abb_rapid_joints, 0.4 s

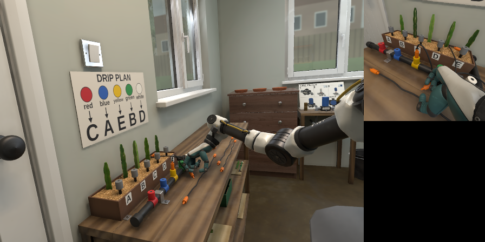R joints 53 39 58 71 -85 -22, 598 -427 20, -13 47 -87, 96 27 0, 14, tips 17 26 107, 17 67 108, 6 43 74, -10 40 66, -21 39 60. Torso joints 188. Base. Camera 219 345 409, 47 -86 -18, -88 -47 -8
MoveAbsJ [53.0,39.2,57.5,71.3,-85.4,-22.4], vmax, fine, tool0;
g_MoveTo 13.8;
Set_thumb [17.3,26.5,106.7];
Set_index [17.2,67.2,107.6];
Set_middle [5.9,43.4,74.4];
Set_ring [-9.8,39.8,66.4];
Set_little [-21.0,39.2,59.5];
Set_torso [187.6];
Set_base [0.0,0.0,0.0];

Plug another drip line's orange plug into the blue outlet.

MoveAbsJ [40.7,39.0,79.4,71.4,-81.5,-6.7], vmax, fine, tool0;
g_MoveTo 13.9;
Set_thumb [17.2,26.4,106.7];
Set_index [16.1,67.9,107.6];
Set_middle [5.8,43.4,74.5];
Set_little [-20.7,39.2,59.6];
Set_base [0.0,0.1,0.0];
